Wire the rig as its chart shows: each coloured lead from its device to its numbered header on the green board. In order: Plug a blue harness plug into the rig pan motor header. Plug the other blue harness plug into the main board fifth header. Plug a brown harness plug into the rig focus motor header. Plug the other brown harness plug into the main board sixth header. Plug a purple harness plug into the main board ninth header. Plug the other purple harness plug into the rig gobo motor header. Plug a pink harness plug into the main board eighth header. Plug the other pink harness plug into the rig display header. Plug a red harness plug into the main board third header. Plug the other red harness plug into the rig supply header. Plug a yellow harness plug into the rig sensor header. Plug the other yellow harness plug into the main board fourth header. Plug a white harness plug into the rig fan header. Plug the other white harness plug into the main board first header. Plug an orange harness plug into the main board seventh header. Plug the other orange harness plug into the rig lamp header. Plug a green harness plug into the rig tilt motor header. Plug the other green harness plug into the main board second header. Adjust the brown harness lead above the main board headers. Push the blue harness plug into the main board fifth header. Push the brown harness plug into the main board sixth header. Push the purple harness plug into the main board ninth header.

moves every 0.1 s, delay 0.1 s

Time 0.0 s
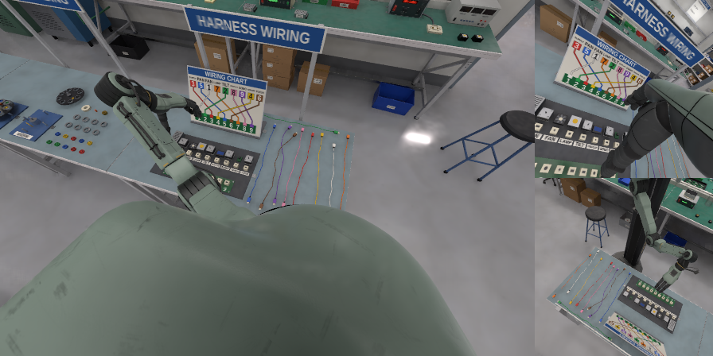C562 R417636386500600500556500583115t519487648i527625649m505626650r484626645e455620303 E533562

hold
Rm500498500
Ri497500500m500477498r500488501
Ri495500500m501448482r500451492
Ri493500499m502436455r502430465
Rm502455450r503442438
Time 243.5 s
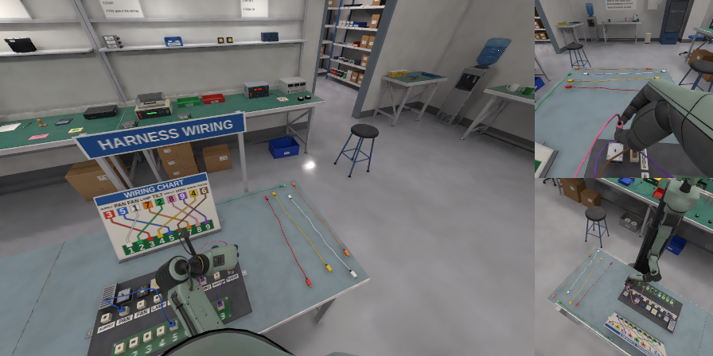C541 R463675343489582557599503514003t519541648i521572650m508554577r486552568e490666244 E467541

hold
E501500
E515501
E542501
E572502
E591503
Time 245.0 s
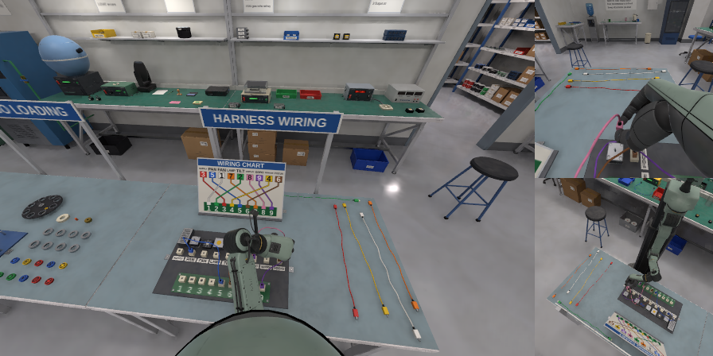C541 R520674348516582555594503467003t518541648i521572650m508554577r486552568e499666248 E494542

R471500496500492500500
R456500494500488500500
R445500493500484500500t501508498i501491498
R440503492499482500500t502510497i502490497m500500499
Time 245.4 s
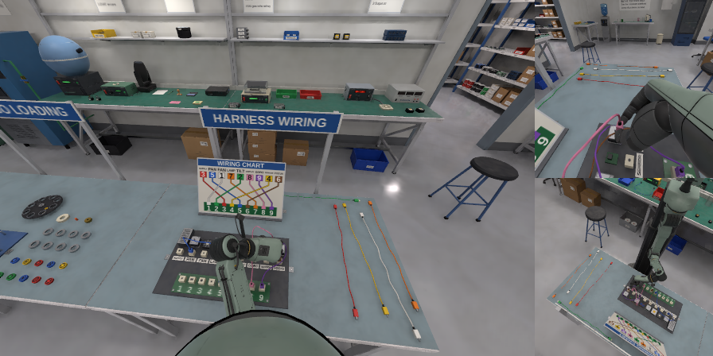C541 R505674347509582557598503481003t518541648i521572650m508554577r486552568e499666245 E494542

R441507493498482500500t502511497i502488496
R450519494497485500500t502513497i502487496
R462531496497489499500t502514496i502486496r500500499
R479533498498494500500t502515495i502486495
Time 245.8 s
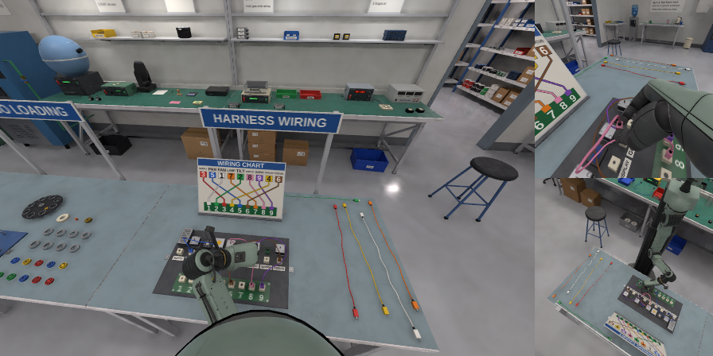C541 R481681344497583555600501504002t518541649i522571650m508554576r486552568e499666243 E494542

R493527499
R500515500
R501505500
Rt503513496i502488496
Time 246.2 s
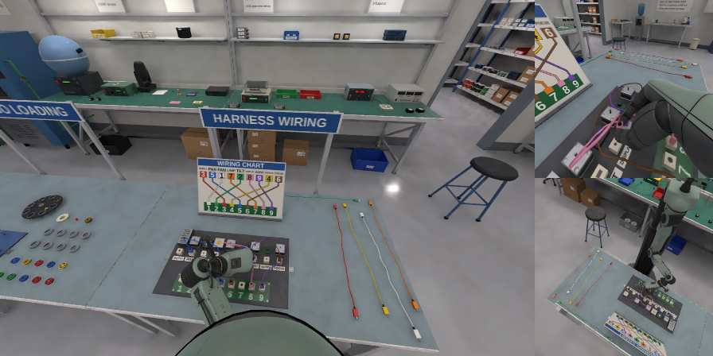C541 R477690343495584554600501507002t518541648i522571650m508554576r486552567e500666241 E494542

Rt502508498i501493498
Rt502506499i501494499
Ri501494498r500500501
R501499500m500500501
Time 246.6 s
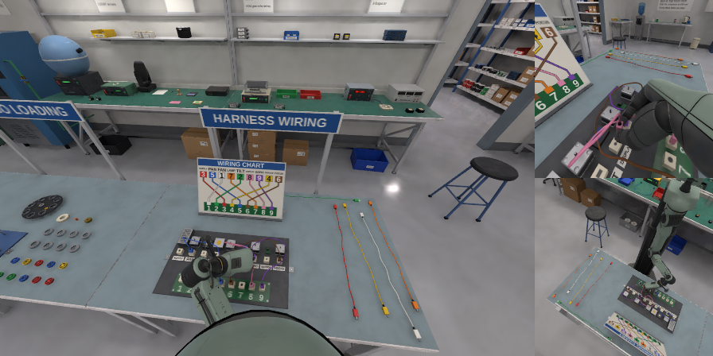C541 R477690343495584554600501507003t518541649i522571650m508554576r486552567e500666241 E494542

hold
hold
hold
R495506501
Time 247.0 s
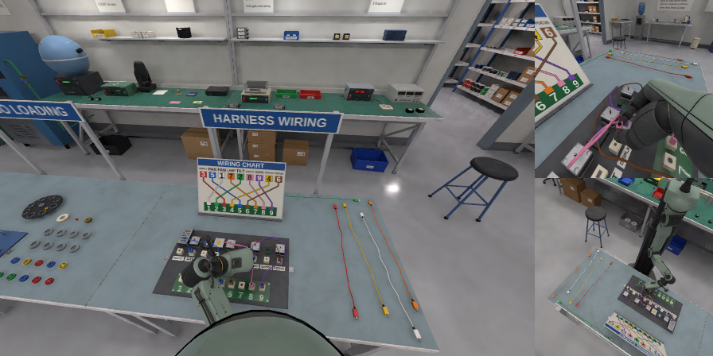C541 R478690343495584554600501507003t518541649i522571650m509554577r486552568e500666241 E494542

R491511501
R491513501499501501500
R493512501
R496509501
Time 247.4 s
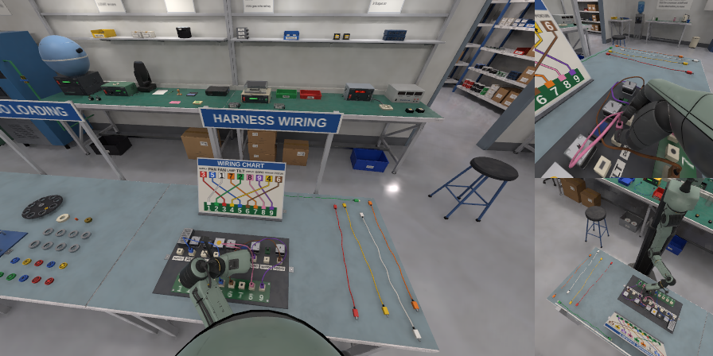C541 R474695344495584553600502506003t518541649i522571650m509554577r486552568e499666242 E494542

R500506501
R502505500
R502505500
R501504501
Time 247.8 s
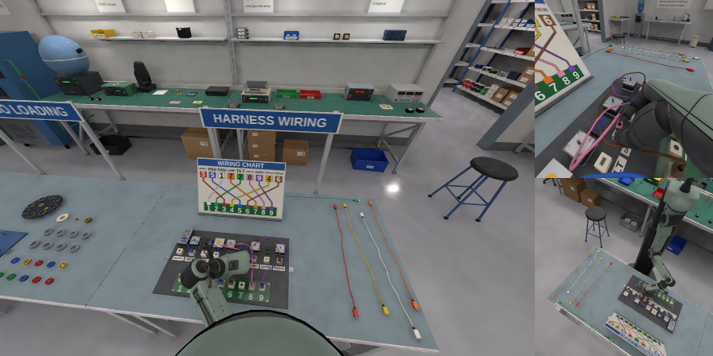C541 R474697344495585553600502506003t518541649i522571650m509554577r486552568e499666242 E494542

R501503501t502509497
R500504500
R500504500t502510497i501492498m500500499
Rt501511497i501490497
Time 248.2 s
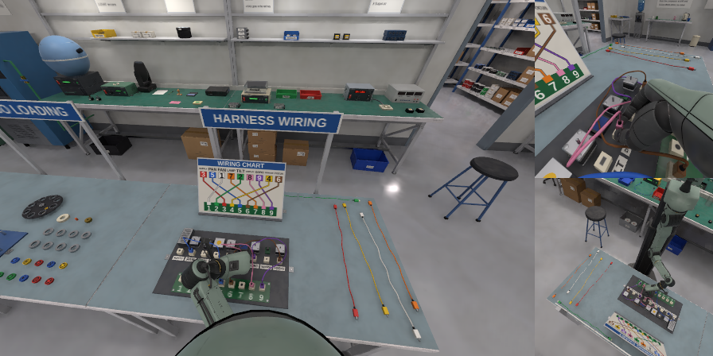C541 R474699345495584553600502507002t519542648i522572650m509554577r486552568e499666242 E494542

Rt501512497i501488497
R500503500t501514496i502487496r500500499
Rt501515495i502485495
hold
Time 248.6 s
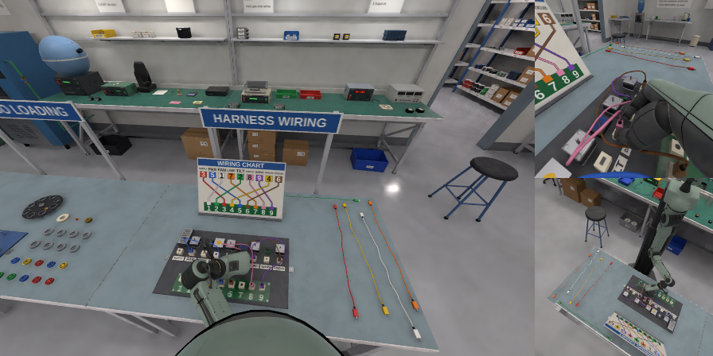C541 R474699345495584553600502507002t519542648i522572650m509554576r486552567e499666242 E494542

hold
R499504501t502518495i503482494
R499506501t503521493i504479492
R499508501t503522492i504478491
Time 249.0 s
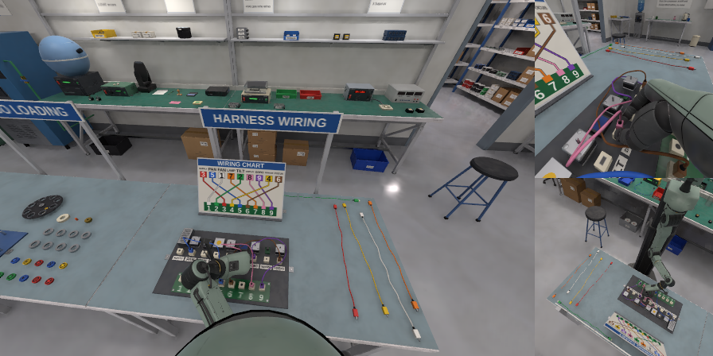C541 R474699345495584554600502506001t519542648i521571650m509554576r486552567e499666242 E494542

R499509501
R499510501t502522492
R499511502
R500509502
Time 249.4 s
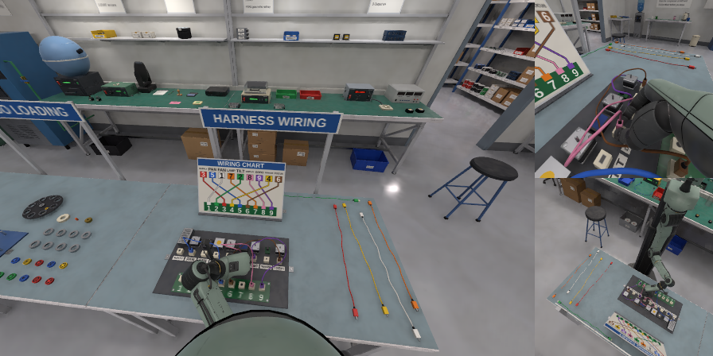C541 R474701345495584554600502506001t520543648i522571650m509554576r486552567e499666242 E494542

hold
R500506501
R500504501
R500503501
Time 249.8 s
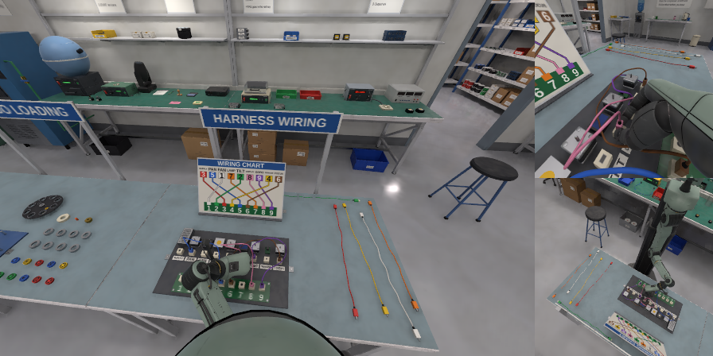C541 R474701345495584554600502506001t520542648i522571649m509554576r486552567e499666242 E494542

R500501501
hold
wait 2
Rt502520493i503481493m500500501r500500501
Rt501509497i501491497m500500502r500498505
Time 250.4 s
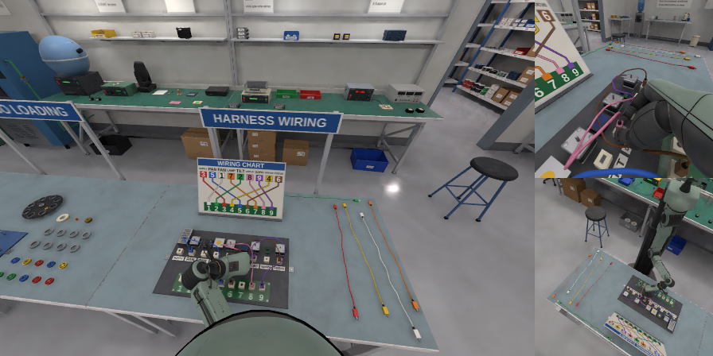C541 R474700345495584553600502506001t519542648i522571649m509554576r486552567e499666242 E494542

Rt501497500i500503500m499500507r500499506
Rt500493500i499507500m499499508r500497509
Rt501493501i499507501r500498508
Rm500500503
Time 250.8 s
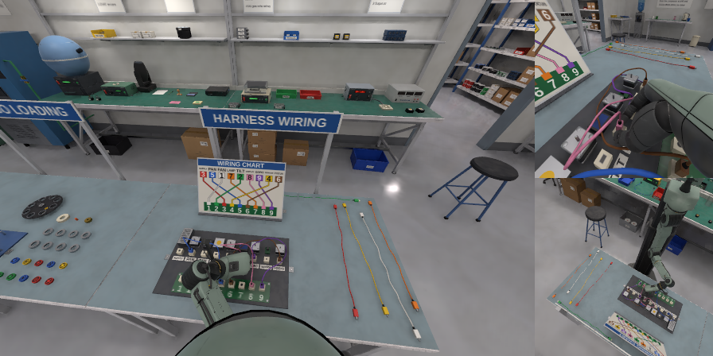C541 R474701345495585553600502507008t519537648i521576649m508553583r487549576e499666242 E494542

Rt500498500i499501500m500500503
Rr500500501
R500495497i500499500m500500503
R500487493
R501476489t500501500m500500502
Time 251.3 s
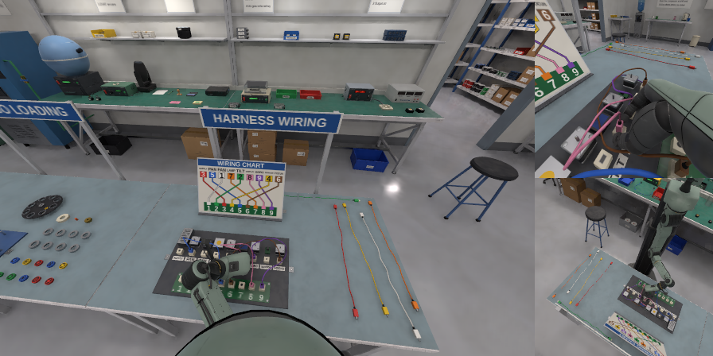C541 R474700344495585553600502507012t519534649i520578650m508553587r487548580e499666242 E494542

R502466485501499500500m500500502
R502460485502498500500
R502460487502497500500
R501466491502497500500
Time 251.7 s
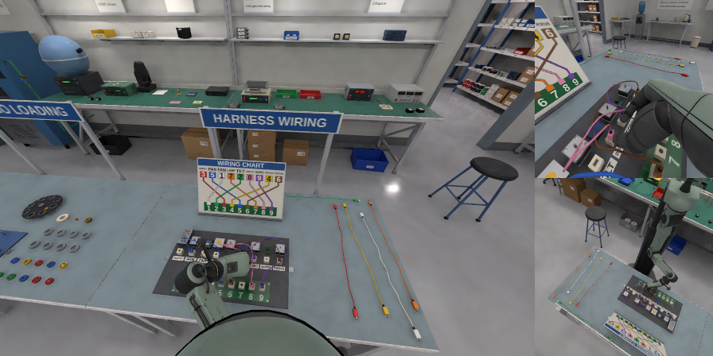C541 R474686338494584554600502508011t520535649i521578650m508553590r487548580e501666239 E494542

R501476496503499502500
R501486499503500502500
R500494500
hold
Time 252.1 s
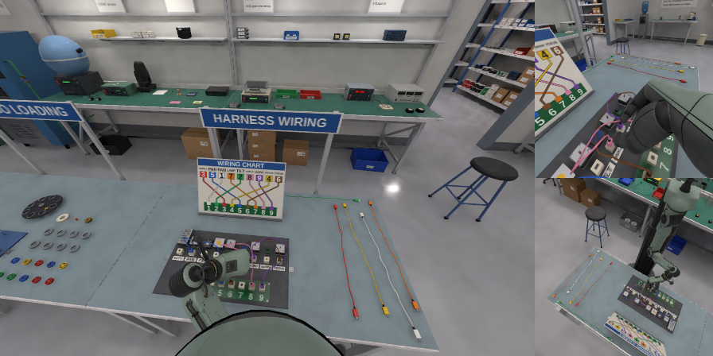C541 R475675336490581557599504511011t520535649i521578650m508553590r487548580e502666238 E494542

hold
hold
R500498500
R500494500e500494499
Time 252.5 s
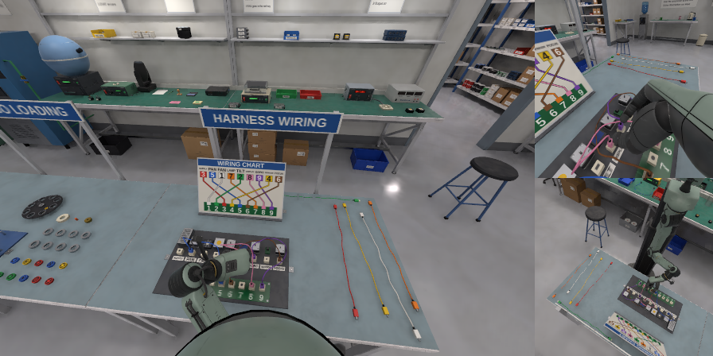C541 R475674336491581558599504511011t520535649i521578650m508553590r487548580e502666239 E494542

R500488500e501487499
R500482500e501481499
R501477500e500479500
R500474500e499479501
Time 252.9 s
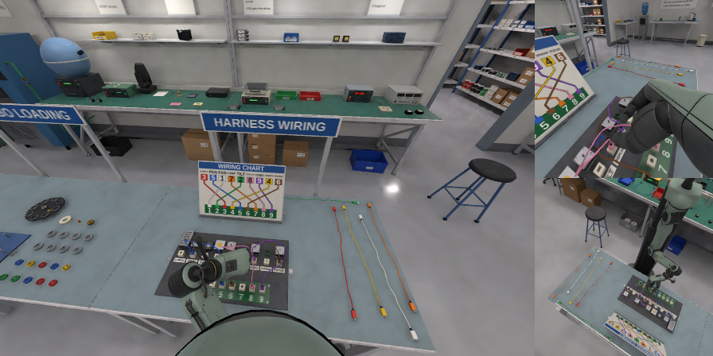C541 R475674336491581558599504511011t520535649i521578650m508553590r487548580e502667239 E494542

R500475500e499479501
R500478500e500479500
R500480500e501479499
R500479500e500479500
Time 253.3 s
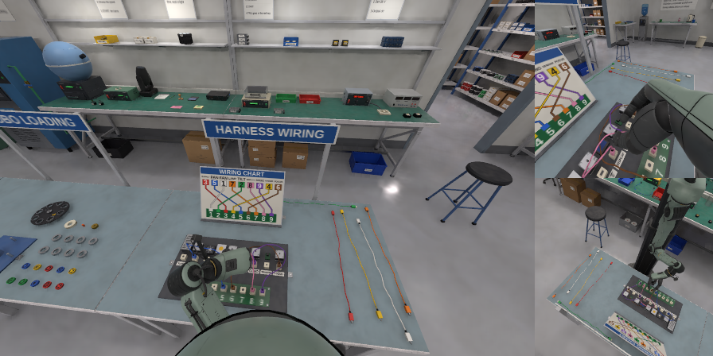C541 R475672336491581558599504511011t520535649i521578650m508553590r487548580e501667239 E494542

R500479500e500479500
R500479500e500479500
R500481500e501479499
R500480500e501479499
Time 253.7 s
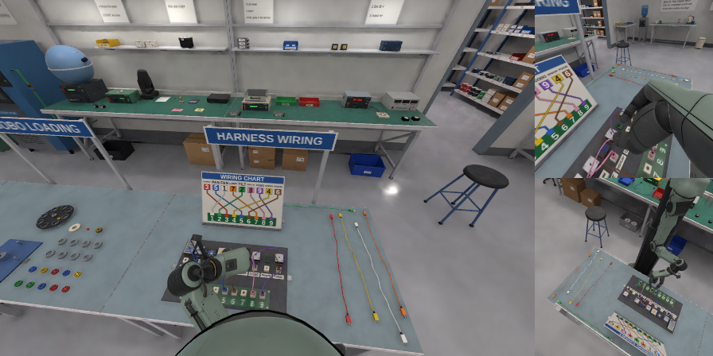C541 R475672336491581558599504511011t520535649i521578650m508553590r487548580e501667239 E494542

R500479500e500479500
R500479500e500479500
R500484500e502479498
R500490500e502484497
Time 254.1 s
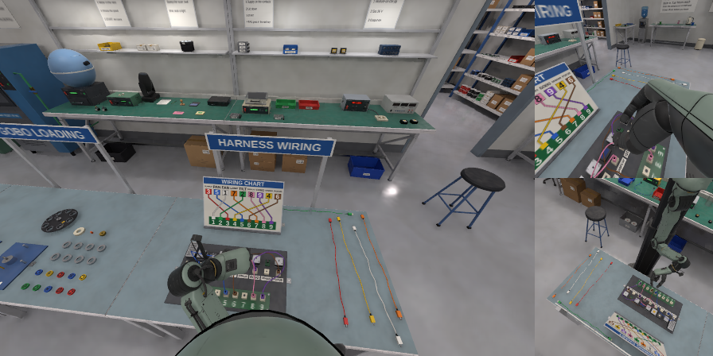C541 R475673336491581558599504511011t520535649i521578650m508553590r487548580e501667239 E494542

hold
hold
hold
hold
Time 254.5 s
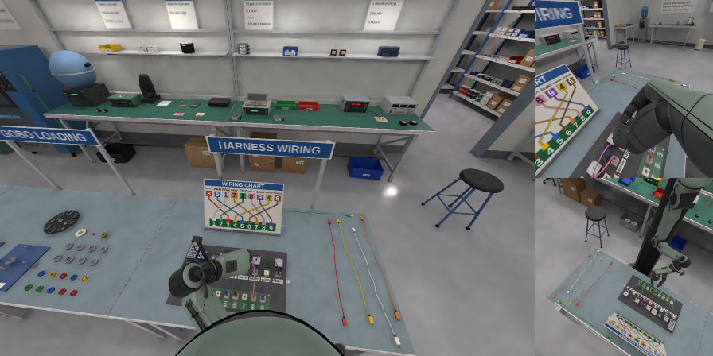C541 R475674336491581558599504511011t520535649i521578650m508553590r487548580e502666238 E494542

hold
R511504497498500498500
R524509493494500495500
R536515490491500492500
R545519487489500489500
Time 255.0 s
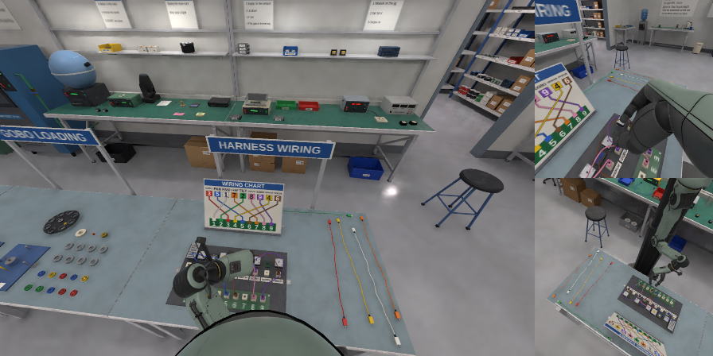C541 R480676334493584554599501511011t520535649i521578650m508553590r487548580e504666236 E494542

R549521486487501488500
R551522486485503489500
R551523486484505490500
R551523487484506491500
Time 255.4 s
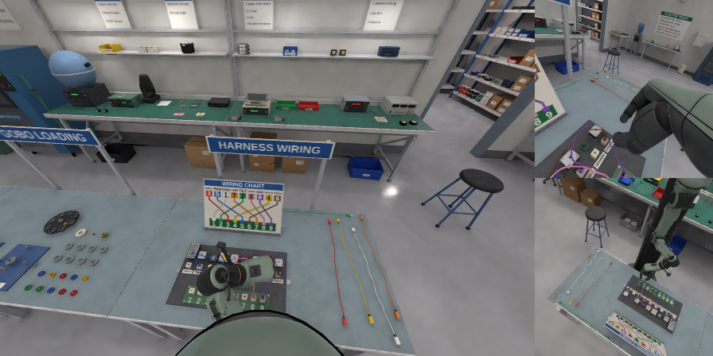C541 R501686328508593536599488511011t520535649i521578650m508553590r487548580e507665229 E494542

R552523487483506492500
R553523487483507493500
R553523487483509494500
R553523487482509496500
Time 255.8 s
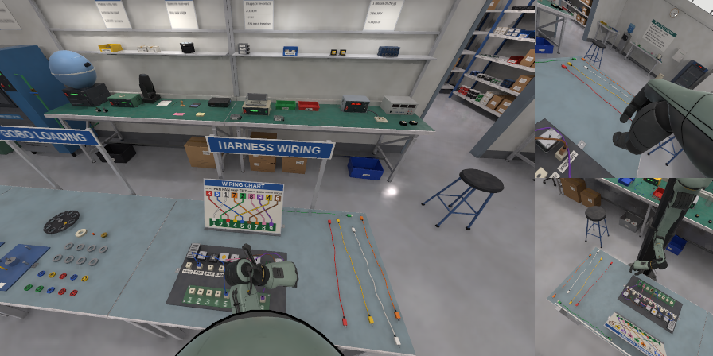C541 R525697320520598510598480507011t520535649i521578650m508553590r487548580e505665227 E494542

R552523488481509498500
R551523488482510499500
R553523488481509500500
R554523488480509502500
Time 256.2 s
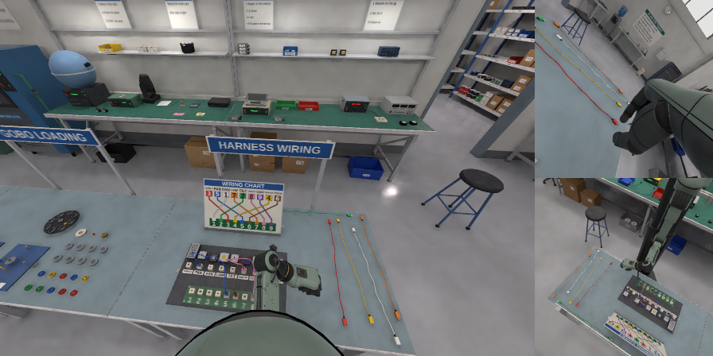C541 R548707313521596480598479499011t520535649i521578650m508553590r487548580e501666235 E494542

R552522489481508504500
R549521490481507506500
R543520491482506507500
R537519493484505507500
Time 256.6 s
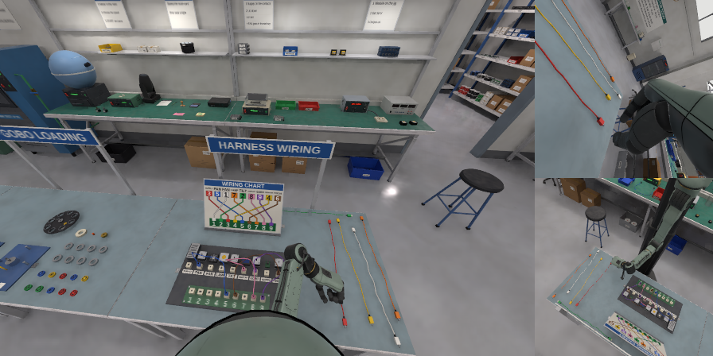C541 R570717306509586450599485492011t520535649i521578650m508553590r487548580e506665252 E494542

R533518494486504507500
R527518495488502507500
R520519497490501506500
R513519498493501504500
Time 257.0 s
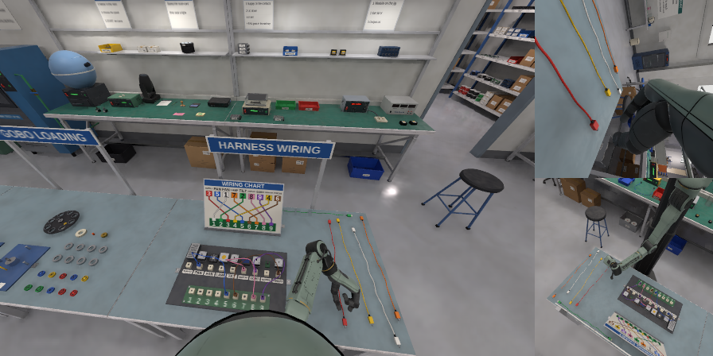C541 R584725302495573432599495488011t520535649i521578650m508553590r487548580e516661268 E494542

R506519500497500502500
R501515501
R499507500
hold
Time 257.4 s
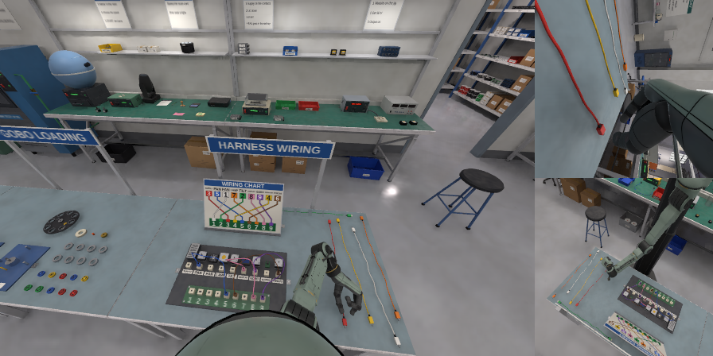C541 R587733301491567427599499487011t520535649i521578650m508553590r487548580e522657275 E494542

hold
R500500500500500500500
hold
hold
